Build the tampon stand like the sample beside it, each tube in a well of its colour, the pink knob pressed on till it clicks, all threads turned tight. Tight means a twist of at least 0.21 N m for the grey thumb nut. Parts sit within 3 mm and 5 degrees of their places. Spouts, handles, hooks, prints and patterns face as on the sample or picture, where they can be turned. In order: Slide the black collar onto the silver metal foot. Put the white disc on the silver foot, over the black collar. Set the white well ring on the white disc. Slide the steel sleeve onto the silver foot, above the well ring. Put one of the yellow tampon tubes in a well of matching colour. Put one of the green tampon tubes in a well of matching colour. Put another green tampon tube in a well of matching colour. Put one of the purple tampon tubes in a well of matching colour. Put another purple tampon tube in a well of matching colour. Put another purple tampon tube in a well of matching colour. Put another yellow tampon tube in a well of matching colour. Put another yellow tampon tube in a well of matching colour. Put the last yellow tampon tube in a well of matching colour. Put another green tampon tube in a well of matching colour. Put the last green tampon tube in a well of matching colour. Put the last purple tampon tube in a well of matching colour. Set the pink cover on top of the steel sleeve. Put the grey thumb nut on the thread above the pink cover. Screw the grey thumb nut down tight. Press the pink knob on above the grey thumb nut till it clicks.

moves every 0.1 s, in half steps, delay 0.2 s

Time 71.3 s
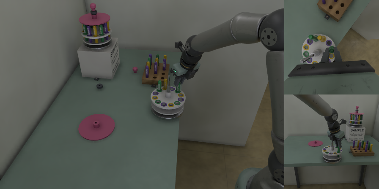C539 R537663471483594529586500551015e578562382

hold
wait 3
R500500500500500500510
R500500500500500500504
hold
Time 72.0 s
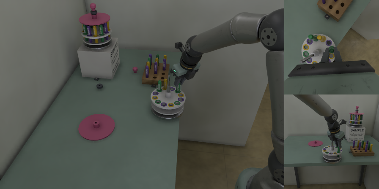C539 R537663471483594529586500551015e578562382

hold
hold
hold
R500498500
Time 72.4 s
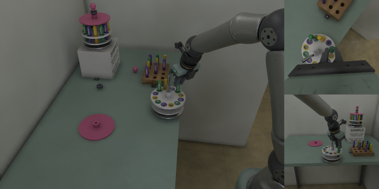C539 R537663471483594529586500551019e578562382

R500484500
R500464503
R495440509
R485428520500500500509
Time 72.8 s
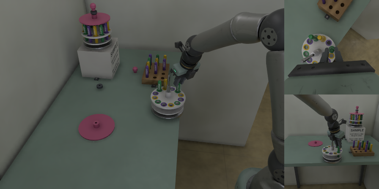C539 R537662471483594529586500551019e579562382

R469438542
R455460566
R445486579501492502500
R440500582504482502500
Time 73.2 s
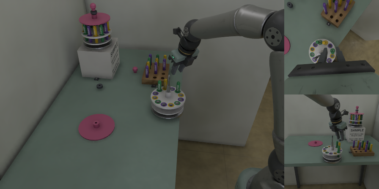C539 R533648476482594530586500551028e579561381

R440510582505478503500
R440518582505478503500
R442526581505478503500
R442534578504476505500
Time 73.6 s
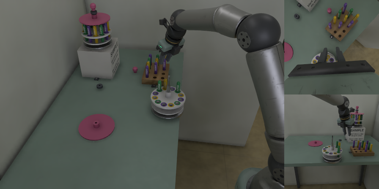C539 R521647494478593529580500560028e570571396

R447544572504476505500
R454556564507478505500
R468568543505482503500
R483570521502486503500
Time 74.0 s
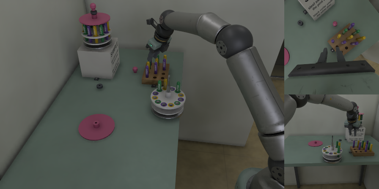C539 R508654510471592527569500573028e563586414

R493554508502492503500
R498534501
R502518499
R502512499
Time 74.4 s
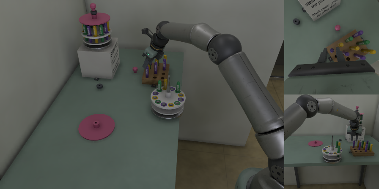C539 R503668517466591525561500580028e562595422

hold
hold
hold
R500500500500500500486
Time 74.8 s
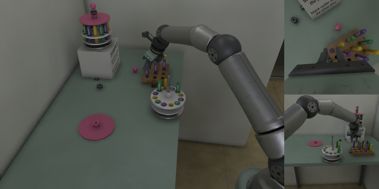C539 R504671517466591526560500580028e562596422

hold
hold
R500500500500500500497
hold
